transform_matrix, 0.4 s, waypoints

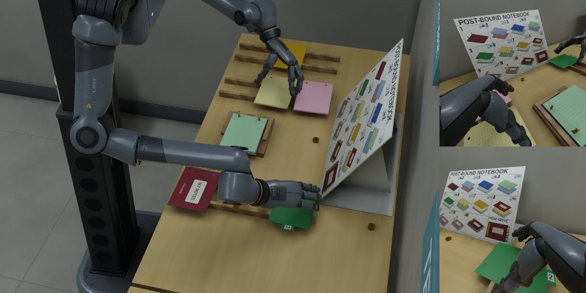R 508 -256 54, 14 60 -79, 99 -3 15, 96, tips 17 -14 121, 29 108 123, 6 109 124, -18 108 120. L 421 146 88, -17 -44 -88, -96 26 5, 96, tips 17 12 122, 29 -104 124, 6 -107 124, -18 -107 121. Base. Camera 552 -1443 1288, -14 73 -67, 98 17 -2
right matrix: -0.068 0.988 0.140 0.508 0.798 -0.030 0.601 -0.256 0.598 0.152 -0.787 0.054; gripper: 0.096; thumb: 0.017 -0.014 0.121; index: 0.029 0.108 0.123; middle: 0.006 0.109 0.124; ring: -0.018 0.108 0.120
left matrix: -0.208 -0.963 -0.171 0.421 -0.856 0.264 -0.444 0.146 0.473 0.055 -0.879 0.088; gripper: 0.096; thumb: 0.017 0.012 0.122; index: 0.029 -0.104 0.124; middle: 0.006 -0.107 0.124; ring: -0.018 -0.107 0.121
base: 0.000 0.000 0.000

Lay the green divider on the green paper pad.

right matrix: -0.030 0.986 0.164 0.509 0.819 -0.070 0.569 -0.254 0.573 0.151 -0.806 0.055; index: 0.029 0.107 0.123; ring: -0.018 0.107 0.120
left matrix: -0.207 -0.963 -0.171 0.421 -0.856 0.263 -0.444 0.146 0.473 0.055 -0.879 0.087; index: 0.029 -0.105 0.123; middle: 0.006 -0.107 0.125
